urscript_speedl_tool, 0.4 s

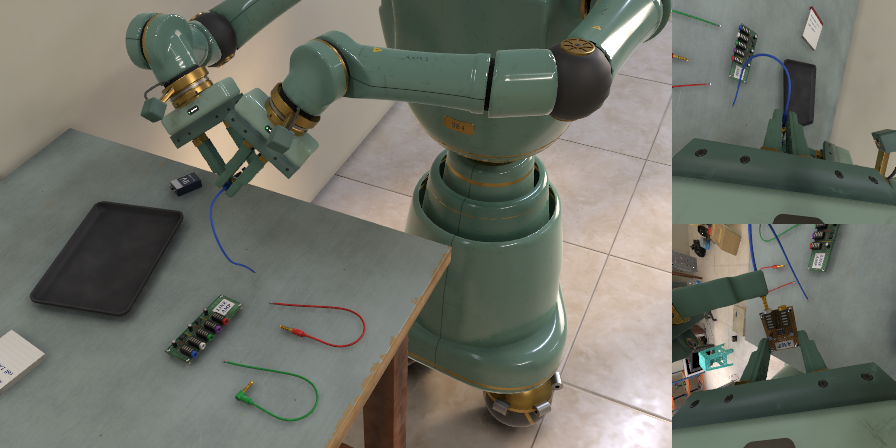R -166 685 897, 48 77 -42, -84 54 2, 39. L -171 653 830, -66 74 -10, -71 -58 40, 7. Camera 824, -3 66 75, 100 5 0

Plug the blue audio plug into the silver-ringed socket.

speedl(in_tool([0.000, 0.000, 0.000, 0.00, 0.00, 0.00]), a=5) # right
rq_move(254) # right
speedl(in_tool([-0.034, -0.001, 0.001, 0.00, 0.00, 0.00]), a=5) # left
rq_move(255) # left
